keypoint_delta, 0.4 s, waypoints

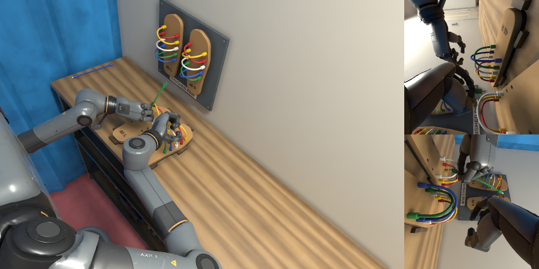R 19 641 569, 78 50 38, -25 -31 92, 8, tips 17 29 107, 26 64 109, 6 44 75, -13 41 67. L -94 678 665, 60 50 62, -80 31 52, 0, tips 18 -37 108, 24 -51 109, 6 -45 63, -14 -43 57. Base. Camera 779, 12 75 65, 99 -15 0

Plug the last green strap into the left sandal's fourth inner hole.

R500500500501501496499499504t500500500i500500500m500500500r500499500 L501538500502500500501500499t501486492i499514490m500500499r500500500 B500500500
